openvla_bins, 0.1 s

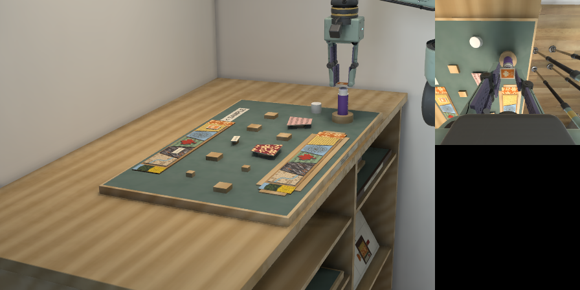R 305 -163 1660, 4 95 32, 90 11 -43, 29. Camera 527, -4 -94 -33

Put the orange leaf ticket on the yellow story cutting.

128 130 129 128 128 128 43
